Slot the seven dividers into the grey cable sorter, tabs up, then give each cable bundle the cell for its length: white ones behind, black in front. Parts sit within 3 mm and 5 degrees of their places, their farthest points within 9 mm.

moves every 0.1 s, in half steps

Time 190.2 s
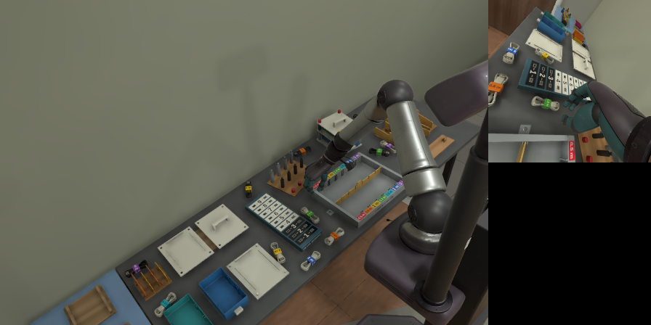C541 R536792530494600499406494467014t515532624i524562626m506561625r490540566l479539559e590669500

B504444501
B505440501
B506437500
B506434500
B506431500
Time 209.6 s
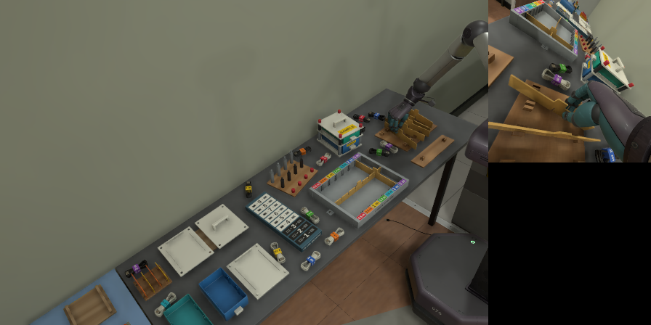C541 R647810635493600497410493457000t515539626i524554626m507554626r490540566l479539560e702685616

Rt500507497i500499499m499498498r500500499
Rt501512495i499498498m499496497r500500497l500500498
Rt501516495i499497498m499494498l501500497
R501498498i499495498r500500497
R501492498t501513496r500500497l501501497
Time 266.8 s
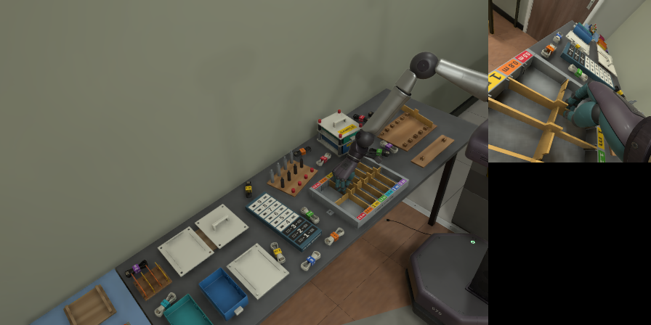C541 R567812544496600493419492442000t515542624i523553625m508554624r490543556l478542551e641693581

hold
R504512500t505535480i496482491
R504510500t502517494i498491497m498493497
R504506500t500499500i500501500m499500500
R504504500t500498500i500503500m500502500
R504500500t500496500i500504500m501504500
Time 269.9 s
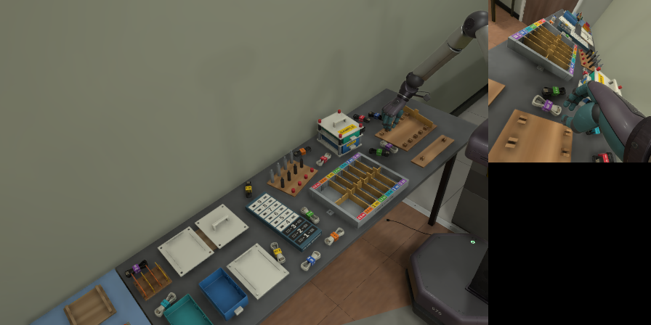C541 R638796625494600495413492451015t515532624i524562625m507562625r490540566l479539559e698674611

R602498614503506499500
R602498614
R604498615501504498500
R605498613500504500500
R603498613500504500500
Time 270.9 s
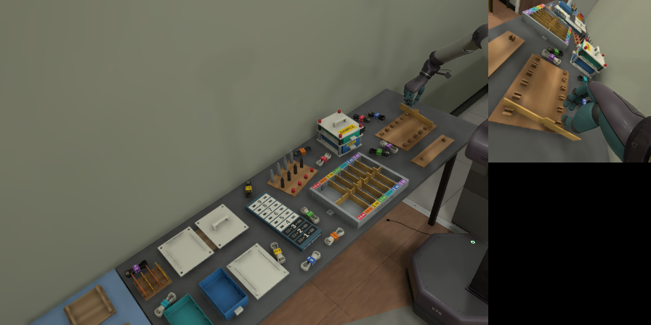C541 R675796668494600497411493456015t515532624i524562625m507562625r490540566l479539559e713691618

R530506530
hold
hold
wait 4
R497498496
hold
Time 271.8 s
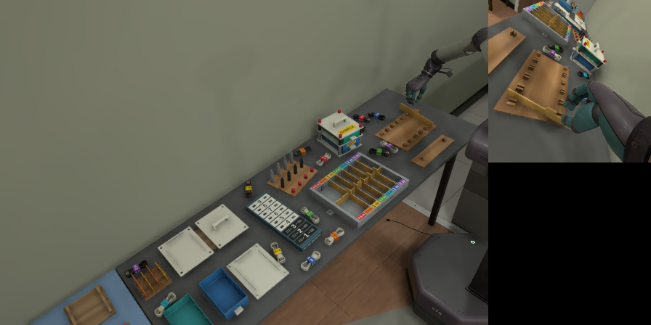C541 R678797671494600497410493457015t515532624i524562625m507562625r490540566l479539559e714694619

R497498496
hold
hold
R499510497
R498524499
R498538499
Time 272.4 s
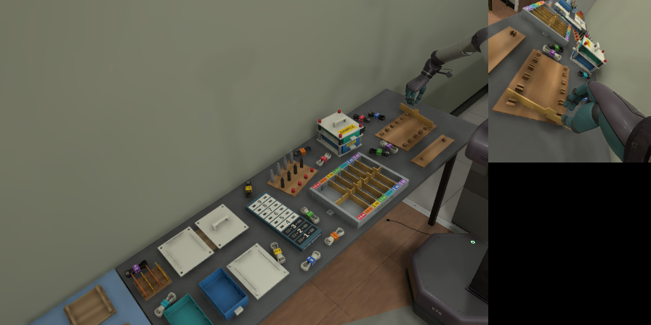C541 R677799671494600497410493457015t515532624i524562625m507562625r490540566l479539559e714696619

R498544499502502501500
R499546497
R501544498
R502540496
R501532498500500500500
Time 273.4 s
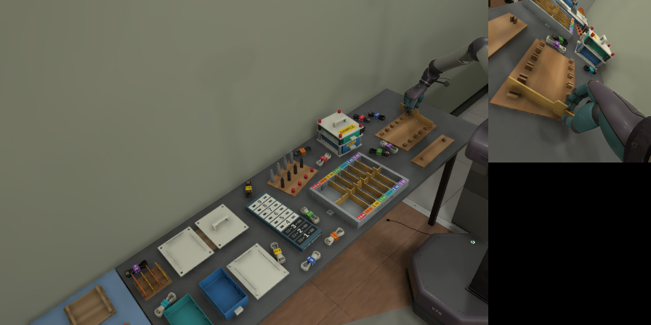C541 R677810671494600497410493457015t515532624i524562625m507562625r490540566l479539559e714705620

R501498498
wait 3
R501498498
hold
hold
Rt500504500i500496500m500495500
hold
Rt500504500i500496500m500495500
Rt500504500i500495500m500495500
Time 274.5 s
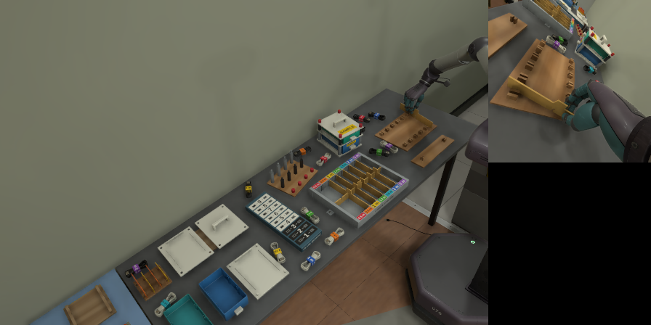C541 R677810671494600497410493457006t515536624i524558625m507556625r490540566l479539559e714705620

Rt500504500m500495500
Rt500504500i500495500m500495500
Rt500501500i500498500m500499500
Rt500505498i499499499m499498498r500500499
Rt501509496i499497498m499496497r500500497l500500498
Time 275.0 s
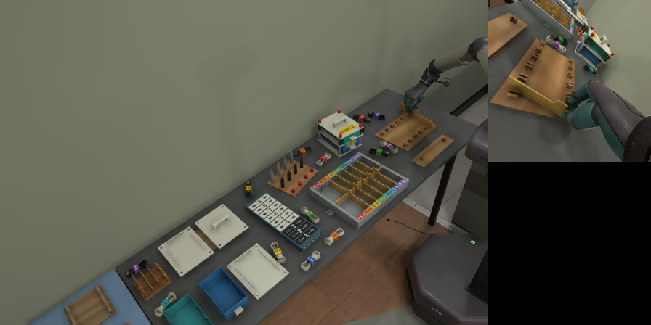C541 R677810671494600497410493457000t515538624i523554625m506553625r490540566l479539559e714705620

Rt501512496i499496498m499495497
R501494498t501510497r500500497l501500497
R501488498m500495498r500500497
R501476498r500500497l501501498
R501462498r500500497l500500498
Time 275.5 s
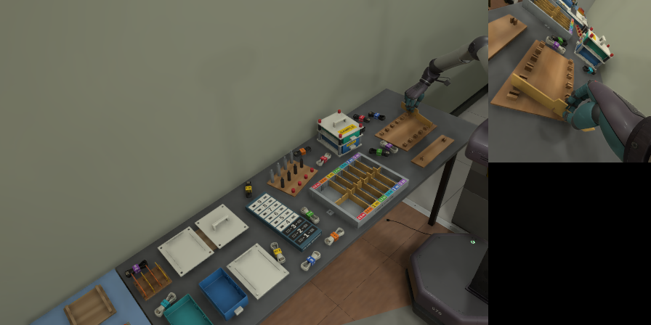C541 R677808671494600497410493457000t515539624i523554625m507553625r490540561l479540555e714704620

R499438497r500500497l500500498
R499410497
R487402476500498500500r500501497l500501498
R464418442
R440446409500496500500e478396472
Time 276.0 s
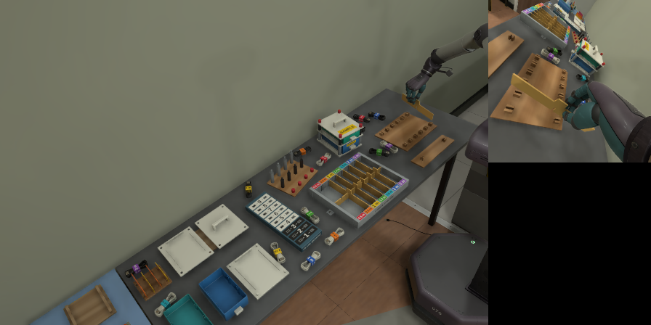C541 R674793667494600497410493457000t515539624i523554625m507553625r491541557l479541552e715690618

R422472386500496500500r499501499l500501499e469410472
R416486377500494500500e467424473
R415494374e468436474
R415496374497496501500r500501499l500501499e468446475
R415498374497496501500
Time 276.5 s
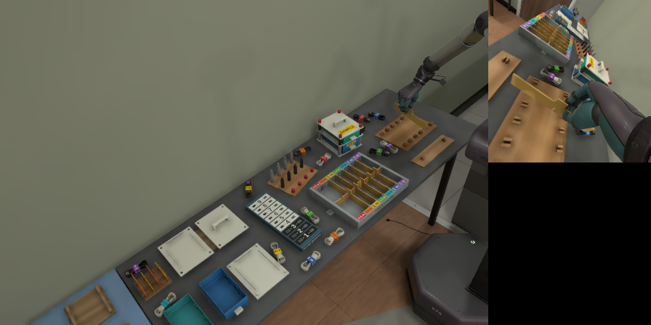C541 R658791644494600497411493454000t515539624i523554625m507553625r490542556l478542551e709674612

R412498375498494499500
R411498377
R407496379500494500500
R407498379
R407498381499494502500e451486483
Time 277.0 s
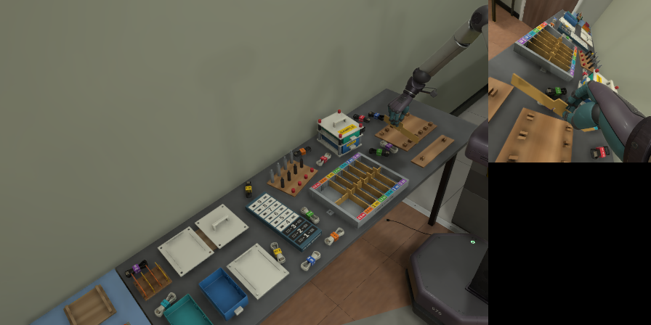C541 R640791620494600496413493451000t515539624i523554625m507553625r490542556l478542551e702668608

R405498380
R404498382498494499500
R404498382
R403498384500494500500
R402498386
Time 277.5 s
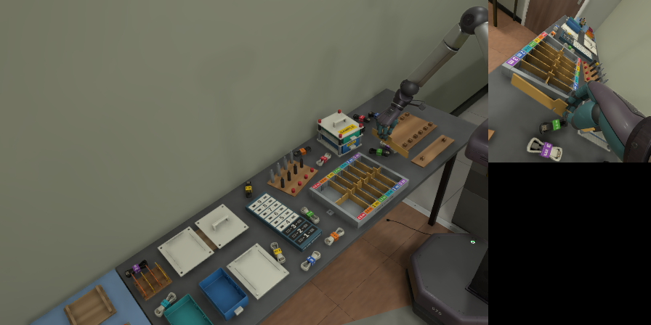C541 R621791597495600495415493448000t515539624i523554625m507553625r490542556l478542551e691666605

R399498388499494502500e426512479
R399498388e420510472
R398498390499494502500e414512467
R398498390e414514462
R395498391500496500500e410516456
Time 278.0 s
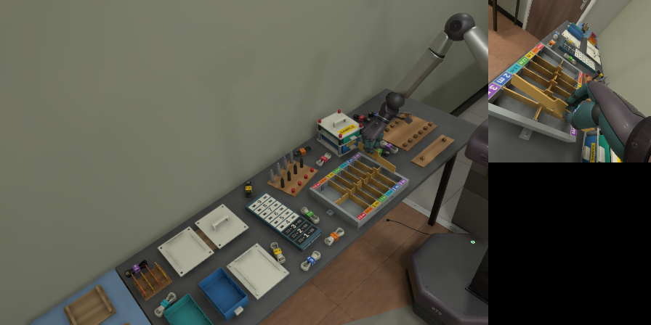C541 R600791576495600495417493445000t515539624i523554625m507553625r490542556l478542551e675668599

R394498393500496500500t500509496r500501500e409518449
R392498392500494500500e407516439
R392498396499494502500e405518429
R390498397e405520421
R389498399497496501500e409522413
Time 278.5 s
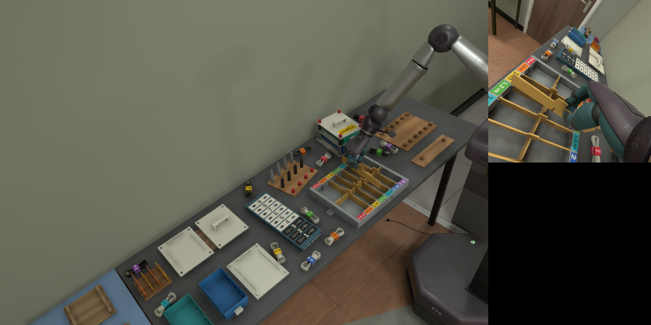C541 R579791556495600494419493442000t515539623i523554625m507553625r490543556l478542551e657671587

R393498401499496502500
R397502405500496500500
R410512416500496500500
R428526434
R451534454499498502500
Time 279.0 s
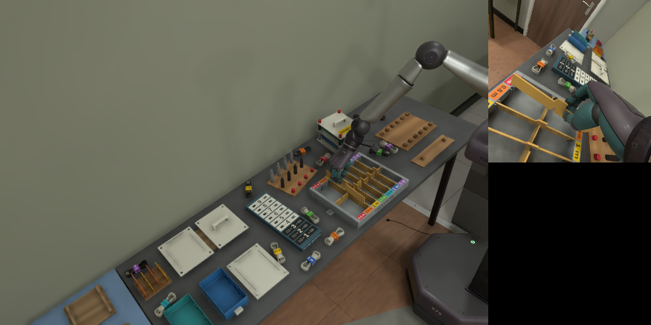C541 R560794539496600494420493440000t515539623i523554625m507553625r490543556l478542551e641677570

R475534474
R490524488
hold
R501504498
hold
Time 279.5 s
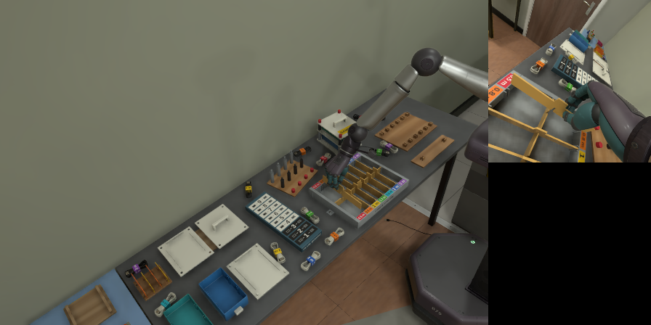C541 R557798537495600493420492440000t515539623i523554625m507553625r490543556l478542551e638683569

hold
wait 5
R506498501
hold
hold
hold
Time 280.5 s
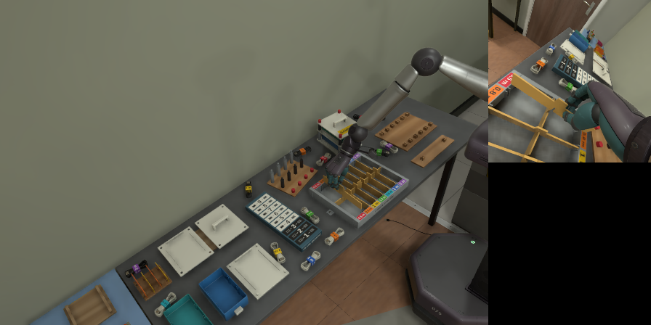C541 R558798537495600493420492440000t515539623i523554625m507553625r490543556l478542551e638683569

hold
R502502501501496503500t499509498m499494497
R503504499500492504500
R503508499499490506500
R503510499499488506500
R503508499499490506500
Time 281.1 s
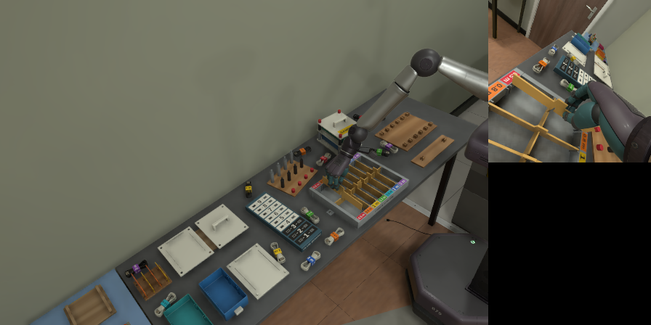C541 R558800537493600493423490436000t515539624i523554625m506552625r490543556l478542551e638685571

R503506499500492504500
R504508500
R503510499501498503500
R503514499503498504500
R504514497505500504500
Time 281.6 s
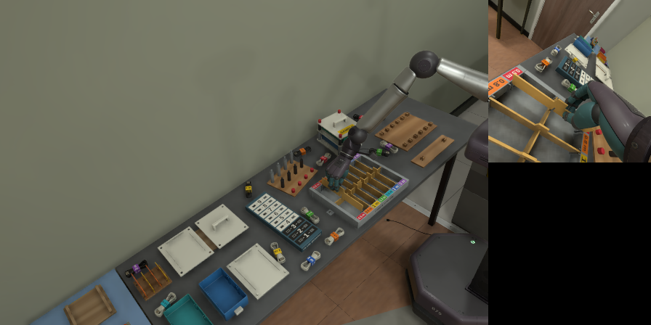C541 R558802537491599493426489434000t515539624i523553625m506552625r490543556l478542551e639688573

R505514498505500504500
R506512496505500504500
R505510498505500504500
hold
hold
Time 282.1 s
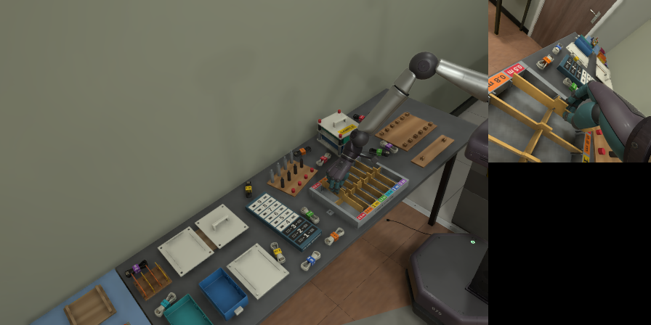C541 R558804536488599496426489433000t515539624i523553625m506552625r490543556l478542551e639690575

hold
hold
Rt500513495i499495498m500493497l500499500
R505500498496500498500t502525488i498489495m499488493r500500501l501499501
R509502495495500496500t504536480i496483492m498482489
R507506495494500495500t504535480
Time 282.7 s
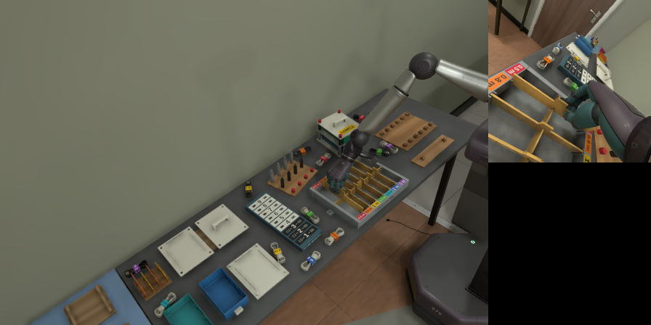C541 R558805536489599495426489433000t515541624i526553625m506552625r490543557l479541552e639690575

R506510496494500495500t504535480m499481488r499500499l500500499
R505512498494500495500i493483492m498482489e490512488
R503514499e490514488
R503516499e490514488
R502516501
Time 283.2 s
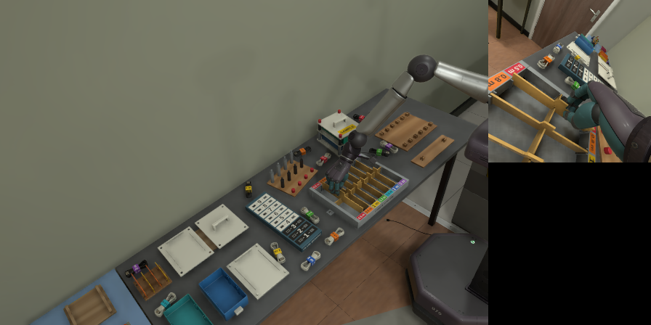C541 R558807537492599492426488434000t515541624i525553625m506552625r489543556l478541551e638692574

R501516503
R502516501
R502516501
R504516500
R504516500t504535480i494482491
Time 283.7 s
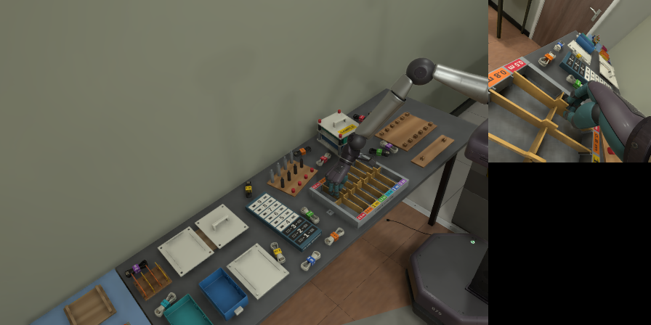C541 R558810537492599492426489434000t515541623i525553625m506552625r489543556l478541551e637695573

R504516500
R504516500
R502514501501500503500
R504514502
R504514502502500501500
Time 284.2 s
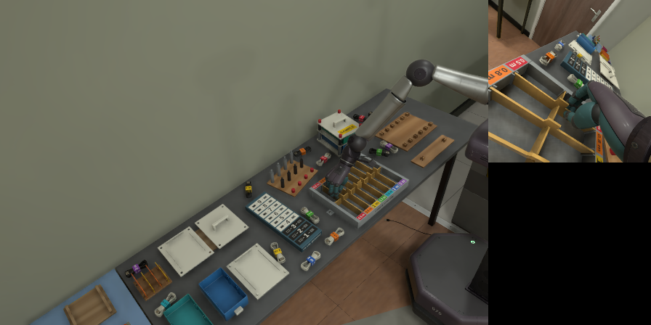C541 R558812537491599492426488434000t514541623i521553625m506552625r489543556l478541551e637697574

hold
hold
R504510502t503523489i499487494m499487493
R504506502t501506498i500497499m500497499
R504504502t500499500i500502500m500501500
R504500502t500497500i500504500m500504500
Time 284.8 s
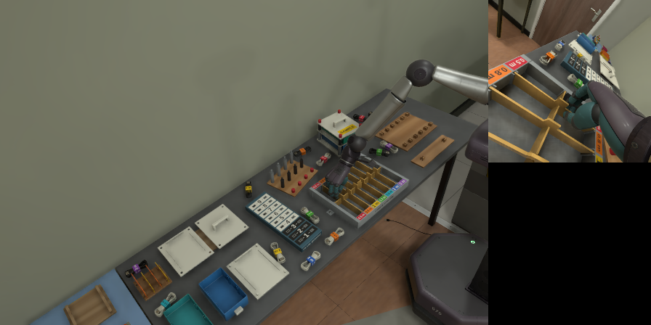C541 R558812537491599492426488434000t515540624i522554625m506553625r489543556l478541551e637697574

R504498502t500494500i500506500m500507500r500500501l500500501
R504490500t500493500i501507500m500508500r500500503l500499503
R504480500i501504500m500505500r500499503l501497504
R503470499i501501500r500498507l501498505
R502456501t500499501r500499504l501500503
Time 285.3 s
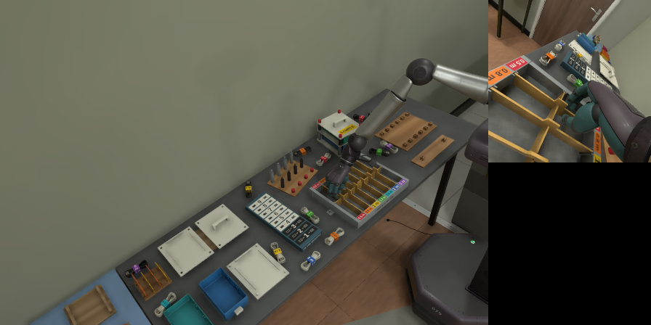C541 R558810537491599492426488434014t515532623i523561625m506562625r490541560l478539555e637695574

R501440498i501500501r500500504l501500502
R498430481500506500500r500500502l500500502
R492428461503512499500i501500500r500500502
R485446426504522497500r500500502l500500502
R477468400504528495500
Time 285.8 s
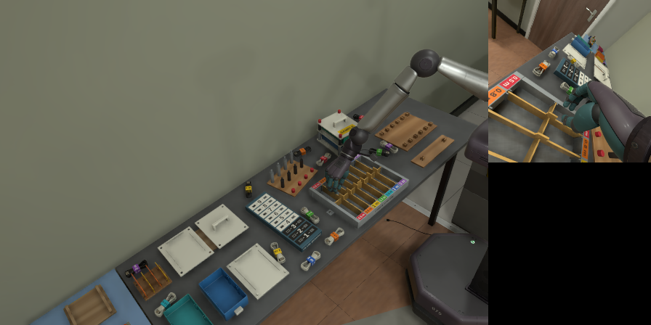C541 R557798532491599494423489438014t515532624i524561625m506562625r490541565l478539558e638684570

R474488389504532493500r500499501
R474498394504530493500
R480500417503526495500
R487498440503518499500
R494498466
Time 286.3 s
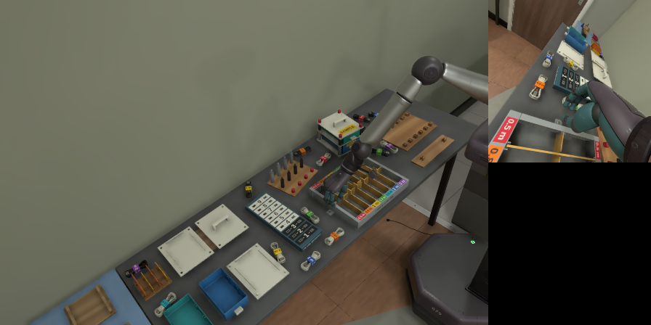C541 R552797514495600497412494453014t515532624i524561625m506562625r490540566l478539559e633681551

hold
R501498494500502500500
hold
hold
hold
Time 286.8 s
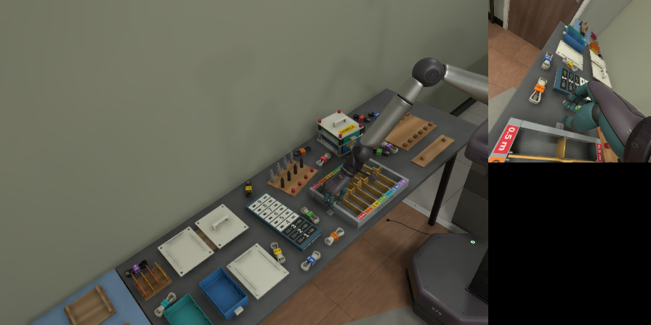C541 R551797512495600498411494455014t515532624i524561625m506562625r490540566l478539559e632681548

B500501500
B504506500
B511517500
B518529501
B524539501
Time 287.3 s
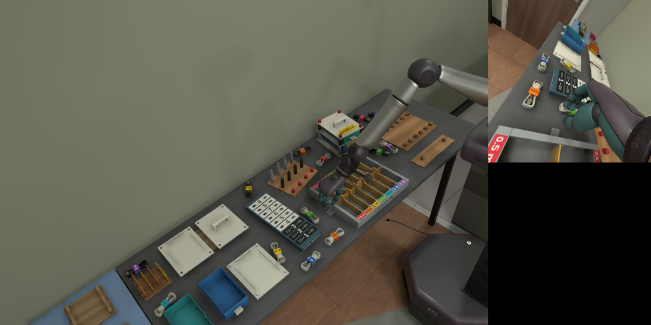C541 R544797511494600498411494455014t515532624i524561625m506562625r490540566l478539559e624681547

B529546501
B533551500
B533552500
B532550501
B529545501
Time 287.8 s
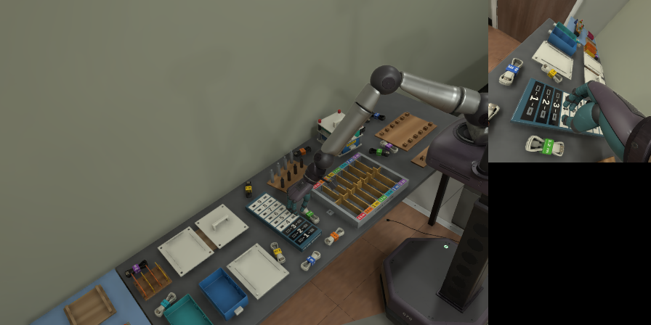C541 R512798507495600498411494455014t515532624i524561625m506562625r490540566l478539559e593681543

B525538501
B518529500
B511518500
hold
hold
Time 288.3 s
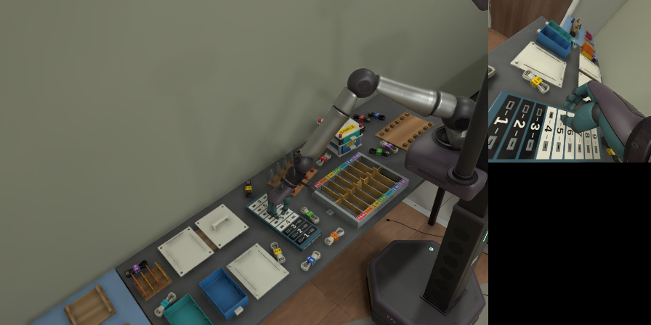C541 R496797504495600498411495454014t515532624i524561625m506562625r490540566l478539559e577680542

hold
hold
hold
hold
hold
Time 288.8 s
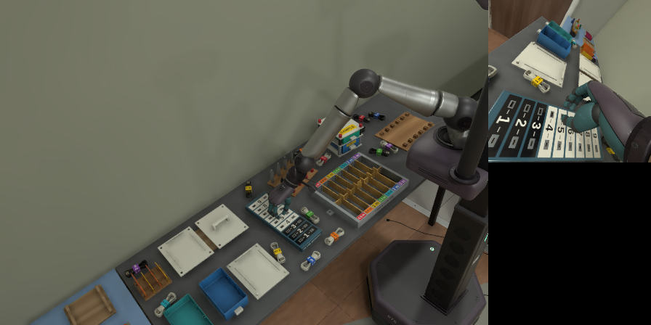C541 R497797504495600498411494454014t515532624i524561625m506562625r490540566l478539559e577681541

hold
R499498484500506500500t500493500i500508500m500507500
R491500464501512498500t500488500i500512500m500512500
R481502433503522495500
R474502407504532493500
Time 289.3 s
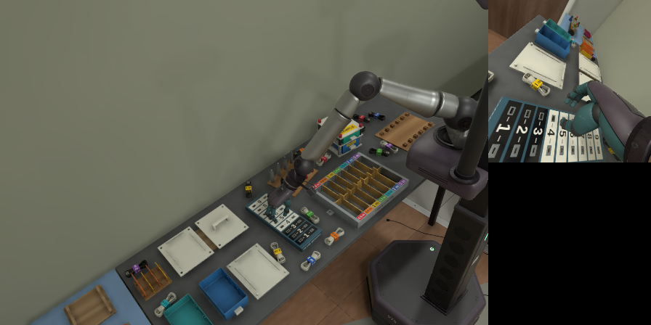C541 R495798501496600498409496459034t514522625i524571625m506572625r490540566l478539559e576680534

R470506392503536495500
R468508391502536496500
R475512414501528498500
R485516444
R493514472
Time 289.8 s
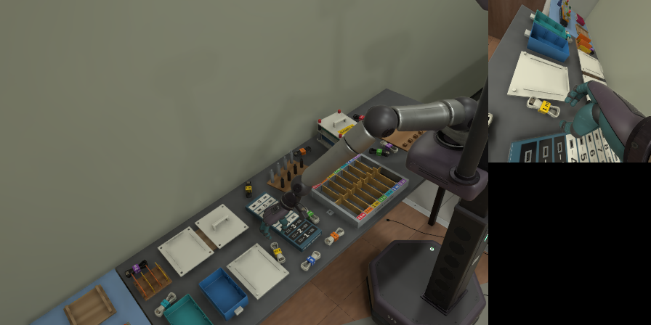C541 R490801483500600500402500479038t514520624i524573625m506573625r490540566l478539559e580688494

hold
hold
hold
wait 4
R504500502
hold
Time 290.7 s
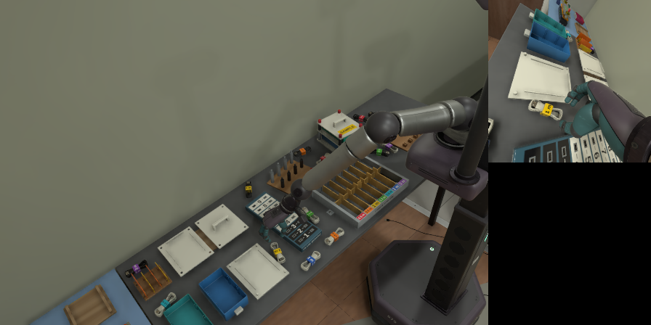C541 R490803482500600500402500480038t514520624i524573625m506573625r490540566l478539559e581690492

hold
R504498502
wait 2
R502502501500494500500
R500506500500486500500
R497512501500478500500
R496520503500472500500
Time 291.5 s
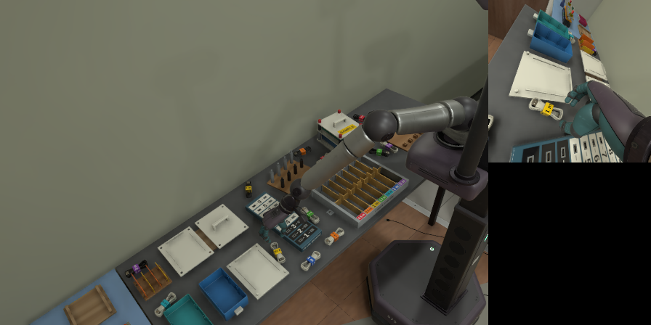C541 R489804482500600500403500475038t514520624i524573625m506573625r490540566l478539559e579690495

R496536503500476500500
R499552502500484500500
R500556500
R503550499
R503532499
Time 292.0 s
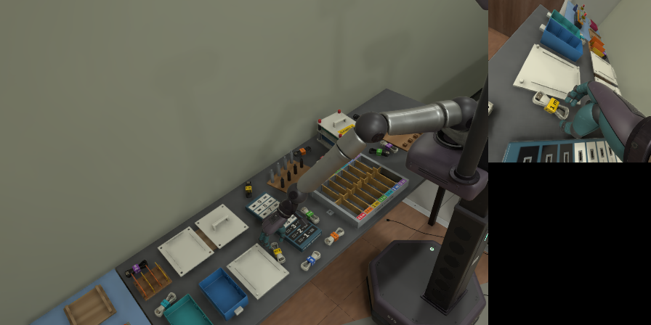C541 R489813482500600500407500464038t514520624i524573625m506573625r490540566l478539559e575698502

hold
hold
hold
R503500499
hold
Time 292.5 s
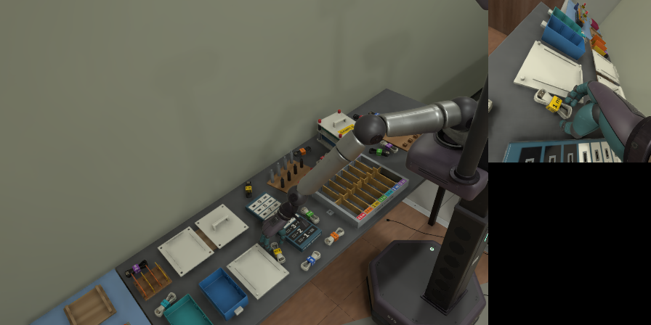C541 R488815482500600500407500464038t514520624i524573625m506573625r490540566l478539559e575700503

hold
Rt501507500i500494500m500495500
Rt501512500i500488500m500489500
Rm500489500
Rt500506498i499498499m500498499
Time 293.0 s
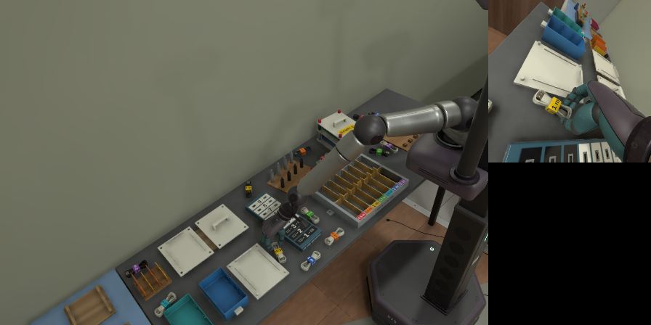C541 R488815482500600500407500464024t515526625i525566626m506565626r490540566l478539559e575700502

Rt502516494i498495497m500497497r500500498l501501498
Rt503526490i498490496m500493496r500500497
R504494502t503525491i498487496m499490496l501501497
R504478500t502516495i499488497m499492497r500500497
R504456502t502515496r500500497l500500498
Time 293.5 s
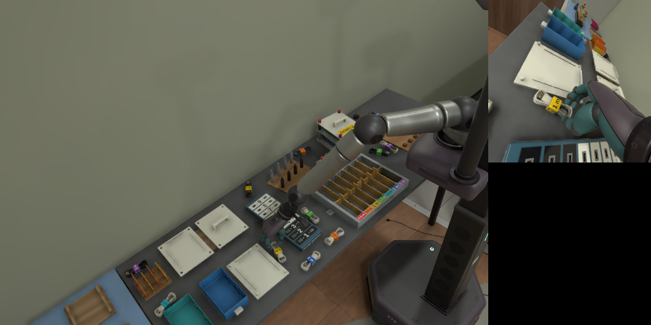C541 R488814482500600500407500464022t515530623i524567625m506566624r490540562l479540556e575699503

R504424500m500493498l500500498
R508400502i498490497r500500497l500500498
R536394513504498502500
R568406529507498504500t503517495r500501497l500501498
R603434544511496505500
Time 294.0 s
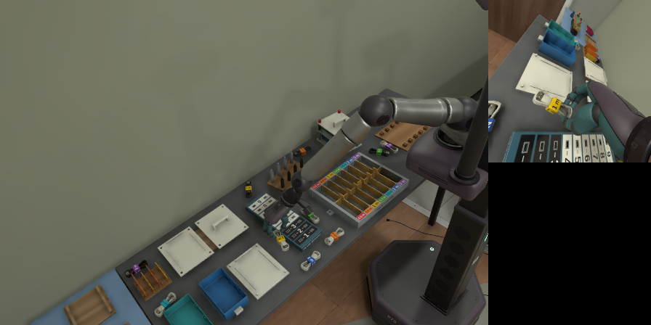C541 R494797484499600502407499464022t514529624i524567625m506566624r490541558l478541553e578683504

R626458552515496505500t503520493i498489497m500493497r500501498l500501498
R634476559517494506500t503523492i498487496m500491496r500501499
R637480562516492508500t504525491i498486496m500490496r500501499
R631482568516490508500r500501499
R626480575515490510500r500501499e534468630
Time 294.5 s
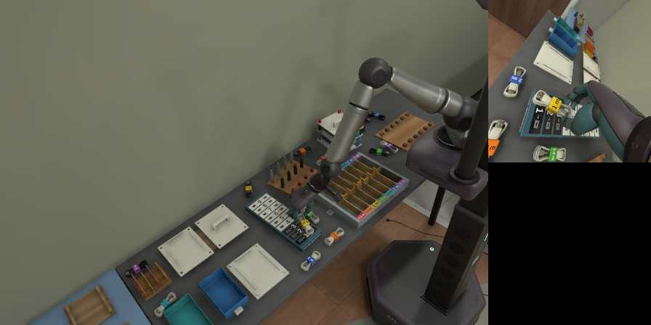C541 R519792497494599513408499460021t515530624i523567625m506565624r490542556l478541551e583667533

R620482583515488510500r500501499e540472615
R615486592515488510500e545476609
R609486600515488510500e548478601
R603488608514488509500e555480598
R596488613514488509500e561482599
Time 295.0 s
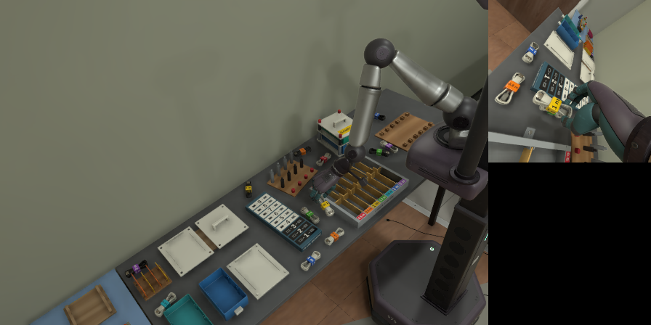C541 R540789517485596522412497453021t515530624i523567625m506565624r490543556l478541551e592662555

R590488617514488509500t503517495i499489497m500494498l500501499e569486600
R583488623514488509500t503516495i499490497e577490602
R578490627514486509500e587494605
R571492633514486509500e598498605
R565498632514486509500e606506603
